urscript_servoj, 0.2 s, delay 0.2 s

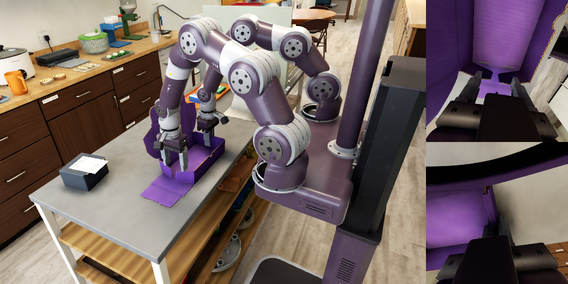R joints -12 40 24 90 1 25 10, 460 -101 32, 1 1 -100, 2 -100 -1, 13. L joints -8 31 25 95 0 29 -80, 450 134 75, 1 0 -100, -100 -4 -1, 66. Torso joints 760. Base. Camera -114 739 673, 47 -71 -53, -85 -53 -5
servoj([-0.2114, 0.6969, 0.4232, 1.5707, 0.0147, 0.4429, 0.1766]) # right
rq_move(220) # right
servoj([-0.1416, 0.5417, 0.4449, 1.6516, -0.0061, 0.4996, -1.3886]) # left
rq_move(76) # left
set_torso([0.760])
set_base([0.000, 0.000, 0.0000])

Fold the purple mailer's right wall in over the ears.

servoj([-0.2165, 0.7414, 0.4299, 1.5463, -0.0195, 0.4369, 0.2230]) # right
rq_move(234) # right
servoj([-0.1403, 0.5573, 0.4534, 1.6483, 0.0033, 0.4883, -1.3963]) # left
rq_move(74) # left
set_torso([0.758])
set_base([0.000, 0.000, 0.0004])
